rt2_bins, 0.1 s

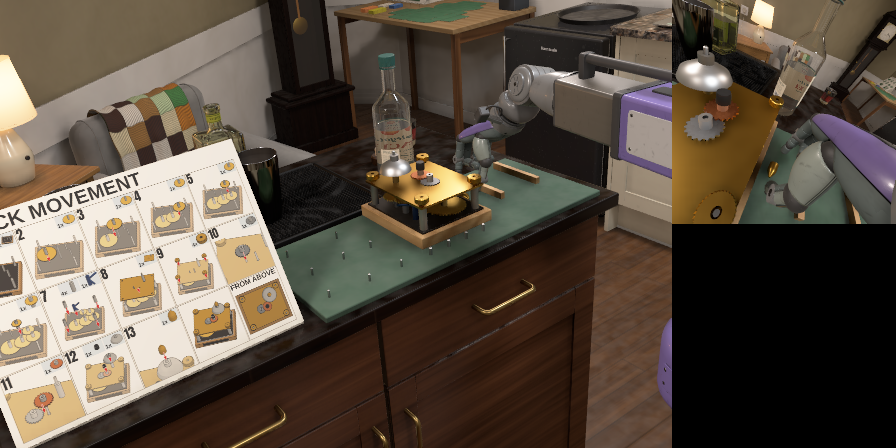R 731 193 56, -6 24 -97, 97 24 0, 24, tips 15 17 122, 15 75 123, 6 36 86, -9 31 78, -18 32 70. Base. Camera -411 626 599, 88 -13 -45, -21 -97 -12

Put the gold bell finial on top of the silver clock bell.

0 128 128 127 129 128 129 197 128 131 128 127 127 128 128 128 128 129 128 129 128 128 128 128 128 128
